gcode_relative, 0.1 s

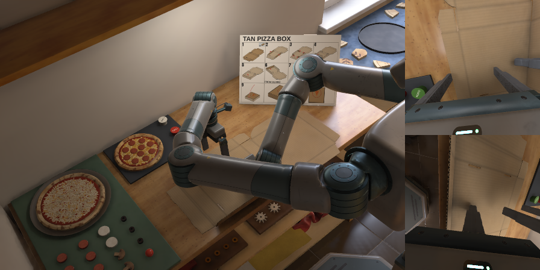R 478 208 24, 43 -1 -90, 90 -3 43, 0. L 648 209 53, -12 -1 -99, -99 3 12, 128. Base. Camera -257 834 1279, 59 -38 -71, -61 -79 -9

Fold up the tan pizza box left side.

T1 G91 G1 X-0.3 Y-0.1 Z-3.7
T2 G91 G1 X1.6 Y-1.3 Z1.1 A0.1 B-0.8 C0.0 S127.9
